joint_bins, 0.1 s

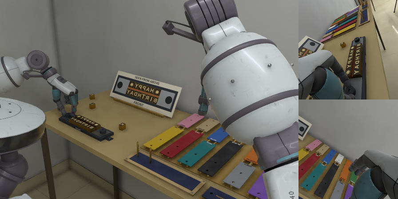R joints 163 62 -61 109 -88 110 -133, 651 -321 286, 0 0 -100, 100 0 0, 119, tips 21 -14 152, 30 130 154, 6 130 155. L joints 150 82 -81 112 120 -76 -31, 663 376 35, 2 -2 -100, -46 89 -3, 8, tips 22 -38 152, 24 -78 155, 9 -54 80. Torso joints 78. Base. Camera 25 -616 562, 71 59 -38, 64 -77 1

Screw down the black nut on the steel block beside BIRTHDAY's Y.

128 128 128 128 128 128 128 255 128 128 128 128 128 128 128 128 128 123 118 131 117 141 108 93 0 128 128 129 128 129 128 128 128 128 128 128 128 128
